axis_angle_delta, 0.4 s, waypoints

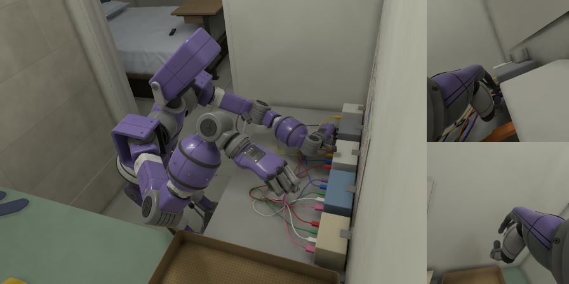R 607 -368 447, 46 -6 -89, 78 -45 43, 10, tips 17 29 107, 18 65 108, 7 43 74, -10 41 66. L 650 345 45, 30 51 -81, 0 -85 -53, 2, tips 17 -34 106, 19 -58 109, 7 -45 63, -10 -43 56. Base. Camera 724 -865 1015, -39 68 -62, 91 38 -15

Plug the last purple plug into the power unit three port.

right position: 0.0 0.0 0.0; gripper: 1.0; thumb: 0.0 -0.1 0.0; index: 0.0 0.1 0.0; middle: 0.0 0.0 0.0; ring: 0.0 0.0 -0.1
left position: 0.0 0.0 0.0; gripper: 1.3; thumb: 0.0 0.7 0.1; index: -0.1 -0.8 -0.1; middle: 0.0 0.2 0.7; ring: 0.0 0.3 0.7
